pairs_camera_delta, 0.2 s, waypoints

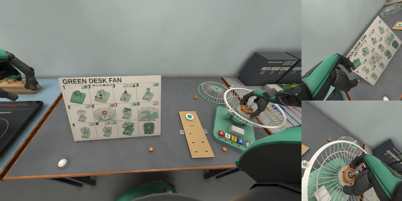R 468 39 520, -2 69 72, 9 -72 69, 62, tips 15 8 125, 24 85 125, 6 85 126, -10 40 66, -21 39 60. L -330 -26 274, -3 69 72, -30 69 -66, 26, tips 15 -27 124, 24 -67 125, 6 -67 125, -10 -40 66, -21 -39 59. Base. Camera 530, 3 -69 -72

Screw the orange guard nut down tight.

R: position x=+1 y=+0 z=-1 rotation rx=+0.6 ry=-4.6 rz=-4.8 grip=+1 thumb thumb_x=+0 thumb_y=-1 thumb_z=+0 index index_x=+0 index_y=+0 index_z=+0 middle middle_x=+0 middle_y=+0 middle_z=+0 ring ring_x=+0 ring_y=+0 ring_z=+0 little little_x=+0 little_y=+0 little_z=+0 | L: position x=+0 y=+0 z=+0 grip=-1 thumb thumb_x=+0 thumb_y=+0 thumb_z=+0 index index_x=+0 index_y=+0 index_z=-1 middle middle_x=+0 middle_y=+0 middle_z=+0 ring ring_x=+0 ring_y=+0 ring_z=+0 little little_x=+0 little_y=+0 little_z=-1 | base forward=+0 left=+0 turn_left=+0.0
